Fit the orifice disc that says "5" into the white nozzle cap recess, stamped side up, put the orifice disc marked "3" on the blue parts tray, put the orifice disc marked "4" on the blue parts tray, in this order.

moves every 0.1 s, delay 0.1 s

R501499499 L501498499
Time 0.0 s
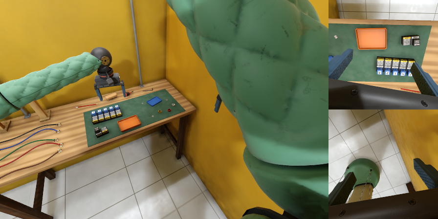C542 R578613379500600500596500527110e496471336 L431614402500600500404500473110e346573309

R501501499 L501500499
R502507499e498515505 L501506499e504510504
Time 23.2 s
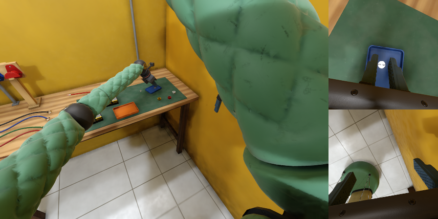C542 R577613379500600500596500527110e495471336 L482641479541585534564500423021e414592341

L458484482e462502490
L453492479
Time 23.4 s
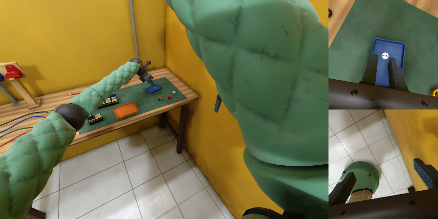C542 R577613379500600500596500527110e495471336 L474638476540585535565501424021e404592339

R499499499 L450498478
L454499480
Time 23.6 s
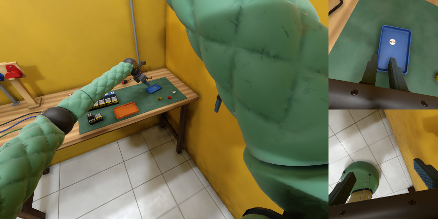C542 R578613379500600500596500527110e496471336 L464638472540585535565501424021e394595335

R500499499 L462503483
L472506487e485506491
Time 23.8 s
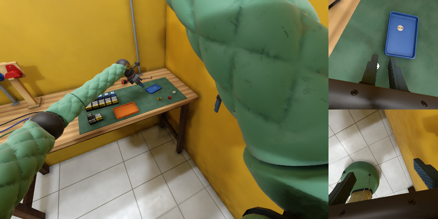C542 R577613379500600500596500527110e496471336 L456638468540585535565501424021e387597331

L484509491499499500500
L494508496
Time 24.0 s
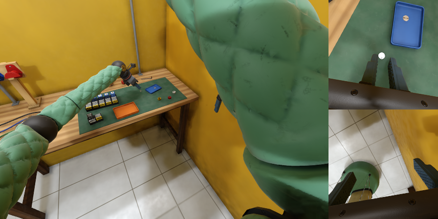C542 R577613379500600500596500527110e496471336 L452640467540585535565500424021e384597329

L499506498
R501499499
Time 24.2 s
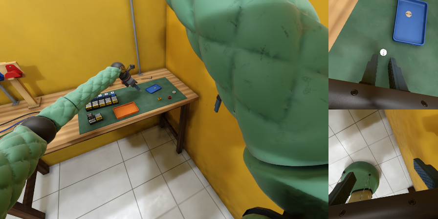C542 R577613379500600500596500527110e495471336 L452642466540585535565500424021e384598329

hold
hold
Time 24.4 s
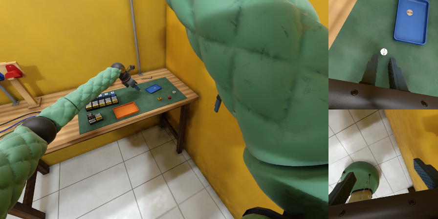C542 R577613379500600500596500527110e495471336 L452642466540585534565500424021e384598329

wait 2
L502498500
hold
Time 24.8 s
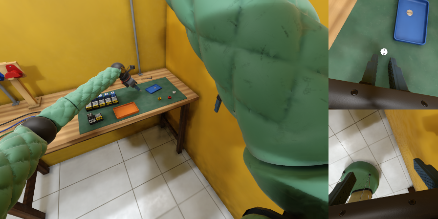C542 R578613379500600500596500527110e496471336 L452642467540585534565500424021e384598329

L502498499
hold
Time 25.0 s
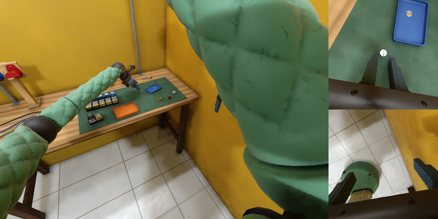C542 R578613379500600500596500527110e496471336 L453642467540585534565500424021e384598329

hold
L504501502500503500500
L508503505500505500500
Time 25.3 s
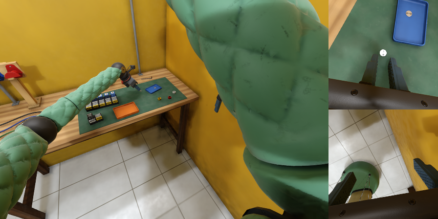C542 R578613379500600500596500527110e496471336 L453642467540585534565500424021e385598330

L511505507501504500500
L511505507501502500500
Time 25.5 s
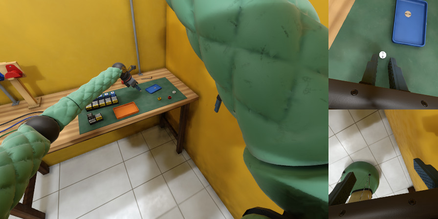C542 R578613379500600500596500527110e496471336 L454643468541585533562500422021e389598331

L509505506
L507504504500500500500
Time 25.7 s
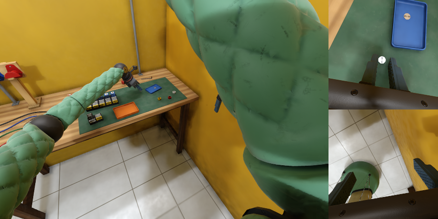C542 R577613379500600500596500527110e495471336 L456645470542585533561500421021e391598332

L503503501
L500503499
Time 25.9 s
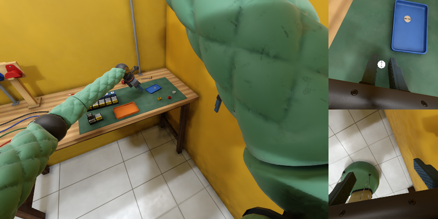C542 R578613379500600500596500527110e495471336 L458646471542585532561500421021e393599333

L499501499
L500500499
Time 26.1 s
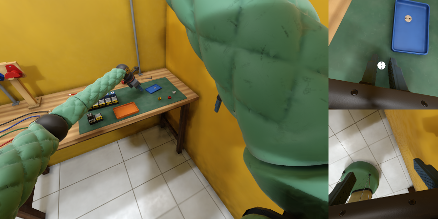C542 R578613379500600500596500527110e495471336 L458647471542585532561500421021e393599333

hold
hold
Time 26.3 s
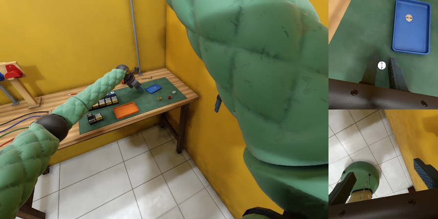C542 R578613379500600500596500527110e495471336 L458647471542585533561500421021e393599333

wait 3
L499499499
hold
hold
L498497498
L498495498
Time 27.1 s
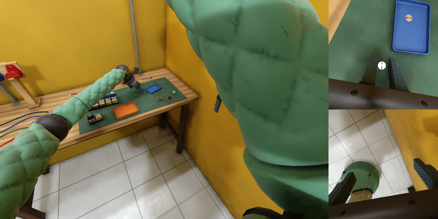C542 R577613379500600500596500527110e495471336 L458647471542585532561500421021e393599333

L499496498
L500498499
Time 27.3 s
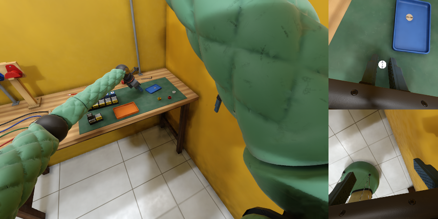C542 R578613379500600500596500527110e495471336 L457647471542585533561500421021e393599332

L500500499
L500500499
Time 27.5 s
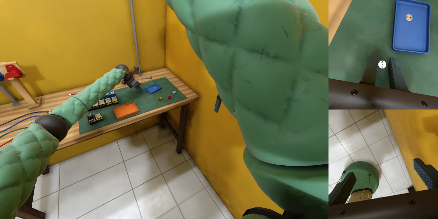C542 R578613379500600500596500527110e495471336 L457647471542585533561500421021e393599333

hold
hold
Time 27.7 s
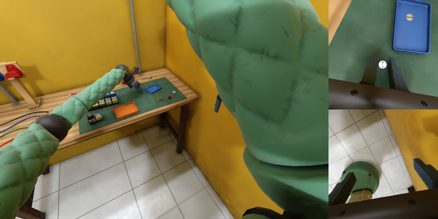C542 R578613379500600500596500527110e495471336 L457647471542585533561500421021e393599333

L500499498500500500497
hold
hold
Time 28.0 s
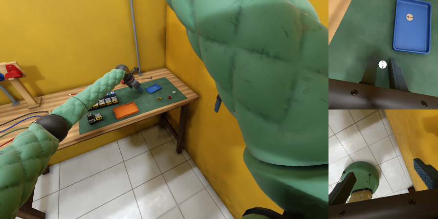C542 R578613379500600500596500527110e495471336 L457647471542585533561500421019e393599332

L500499499500500500497
hold
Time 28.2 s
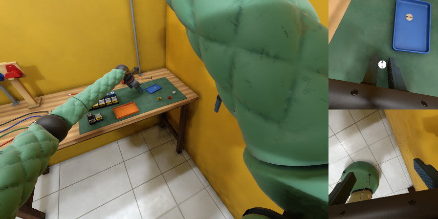C542 R578613379500600500596500527110e495471336 L457647471542585532561500421015e393599333

L500499499500500500497
hold
hold
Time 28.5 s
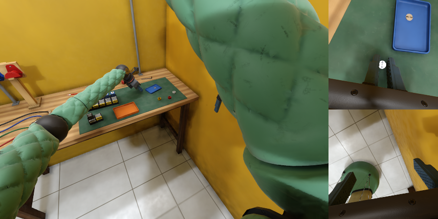C542 R578613379500600500596500527110e495471336 L457647471542585532561500421014e393599333

L500499499500500500496
L500499499500500500509
hold
L500499499500500500490
L500499499500500500509
hold
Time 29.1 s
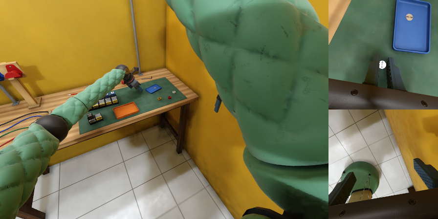C542 R578613379500600500596500527110e495471336 L457647471542585532561500421014e393599333

hold
hold
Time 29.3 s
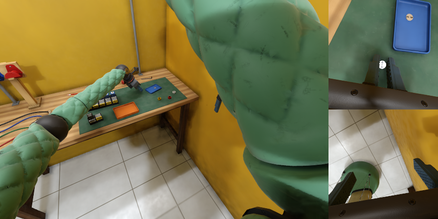C542 R578613379500600500596500527110e495471336 L457647471542585532561500421015e393599333

hold
L500495498
L501490498
L502483499
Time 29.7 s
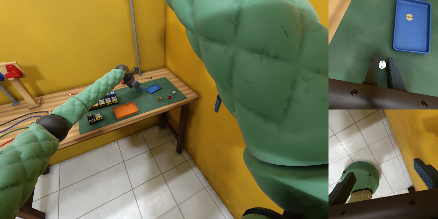C542 R578613379500600500596500527110e495471336 L457647471542585532561500421015e392599333

L505480500e509489507
L514481500
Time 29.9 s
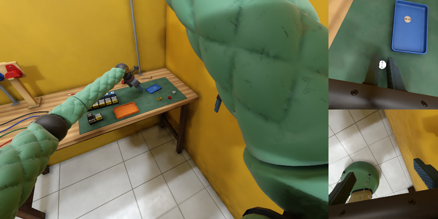C542 R578613379500600500596500527110e496471336 L458643471542585532561500421015e392597333

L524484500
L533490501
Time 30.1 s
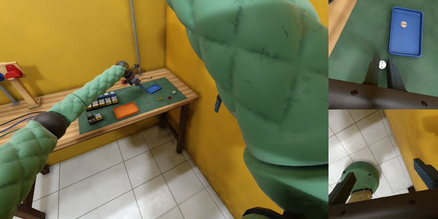C542 R578613379500600500596500527110e496471336 L461640471542585532561500421015e394595335

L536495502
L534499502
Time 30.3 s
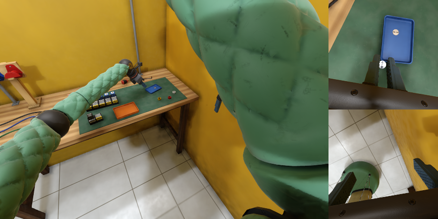C542 R578613379500600500596500527110e495471336 L468639472542585532561500421013e399595336

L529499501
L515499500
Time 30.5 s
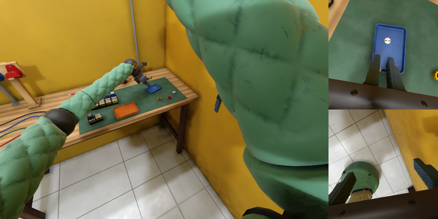C542 R577613379500600500596500527110e495471336 L475639472542585532561500421013e403595338

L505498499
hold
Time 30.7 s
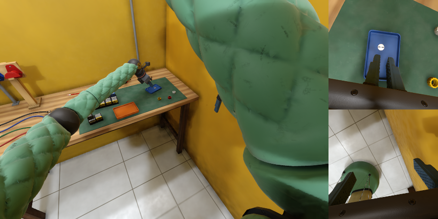C542 R577613379500600500596500527110e495471336 L477639473542585532561500421013e404595338

L499498498
L499498498500500500507
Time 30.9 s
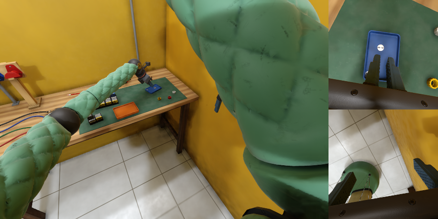C542 R578613379500600500596500527110e495471336 L477639473542585532561500421013e404595338

L497493497
L494485496500500500514
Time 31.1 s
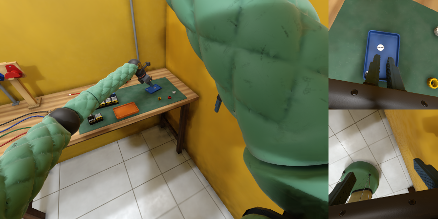C542 R578613379500600500596500527110e495471336 L477639472542585532561500421013e403595338

L488474494
L485465492500500500506
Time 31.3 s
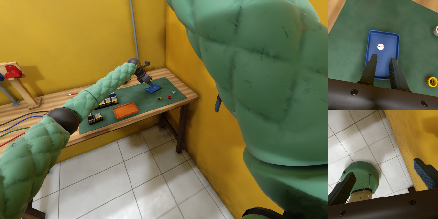C542 R577613379500600500596500527110e495471336 L476636472542585532561500421027e401594337

L483461491
L485466492500500500507e490486500
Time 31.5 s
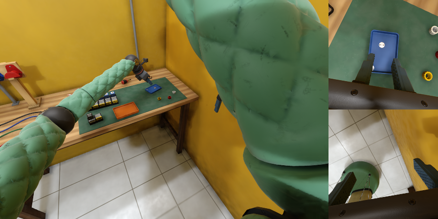C542 R577613379500600500596500527110e495471336 L472628470542585532561500421033e396591337

L489474494
L491481496
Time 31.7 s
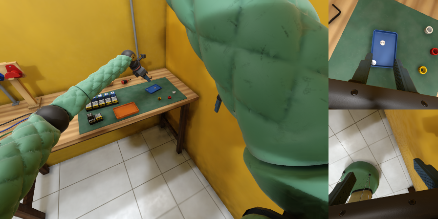C542 R578613379500600500596500527110e495471336 L470622469542585533561500421040e393588336

L497491497
L498494498
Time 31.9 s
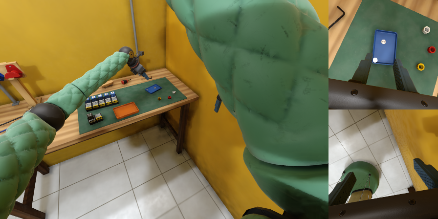C542 R578613379500600500596500527110e495471336 L468619469542585532561500421040e392588336

hold
hold
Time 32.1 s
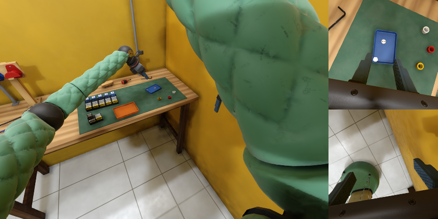C542 R577613379500600500596500527110e495471336 L468619468542585532561500421040e392588336

L500498499
hold
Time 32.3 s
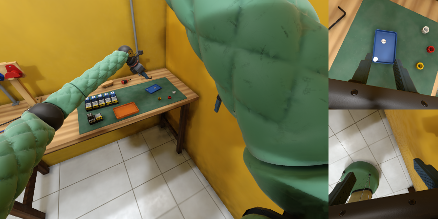C542 R577613379500600500596500527110e495471336 L468619468542585532561500421040e392588336

hold
hold
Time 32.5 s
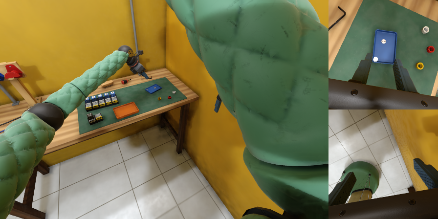C542 R578613379500600500596500527110e495471336 L468619468542585532561500421040e392588336

hold
hold
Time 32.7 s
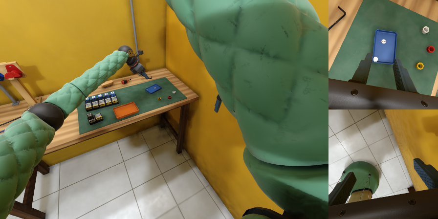C542 R578613379500600500596500527110e495471336 L468619468542585532561500421040e392588336

hold
hold
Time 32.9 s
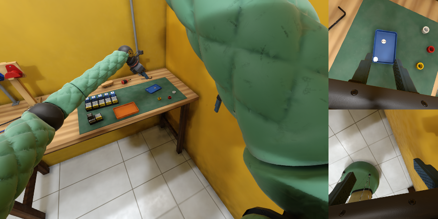C542 R578613379500600500596500527110e495471336 L468619468542585532561500421040e392588336

done
